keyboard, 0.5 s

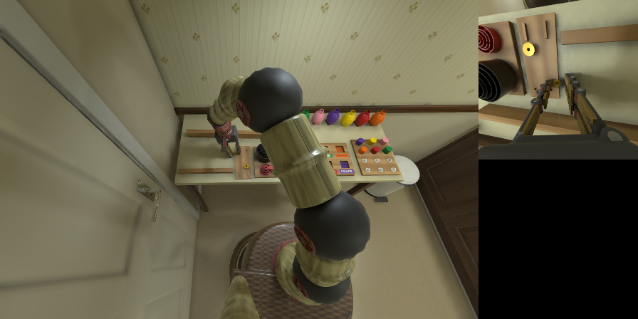R -22 838 477, 20 98 -1, -98 20 -2, 31. Camera 866, 0 89 46, 100 0 0

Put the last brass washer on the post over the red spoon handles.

> d3 r2 x9
